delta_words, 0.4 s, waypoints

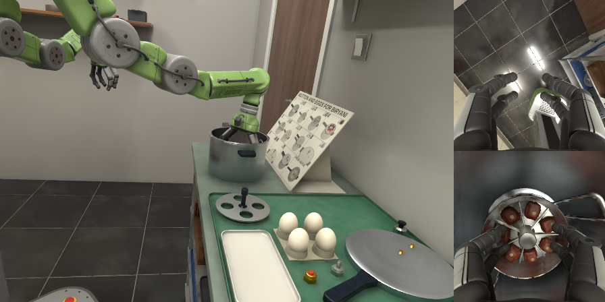R 68 348 959, -15 98 -11, -91 -10 40, 74, tips 18 -45 146, 18 45 146, -18 45 147, -18 -45 147. L -518 216 1345, 8 98 19, 91 0 -41, 40, tips 18 28 147, 18 -28 146, -18 -28 146, -18 28 146. Base. Camera 409, 3 33 94, 99 -10 0

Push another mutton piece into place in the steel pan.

R left 2 up 1 near 1 open 1t500500500i500500500m500500500r500499500 L right 0 tipaway 0 open 1t500500500i500500500m500500500r500500500 B500500500
